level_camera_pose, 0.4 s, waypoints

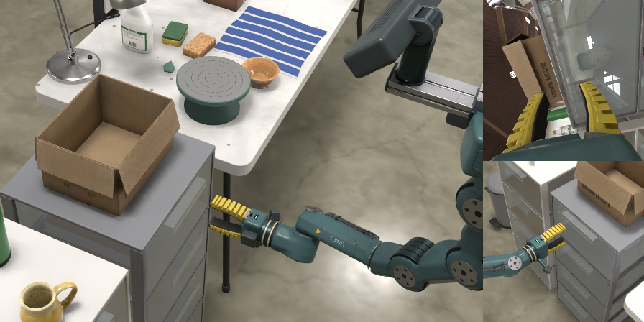R 33 1359 1196, -91 2 41, 2 100 -1, 56. Camera 1557, 5 70 71, 100 -8 0
R508840549409502541502600499056

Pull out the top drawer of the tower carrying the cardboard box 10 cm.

R492842557409502541502600499056
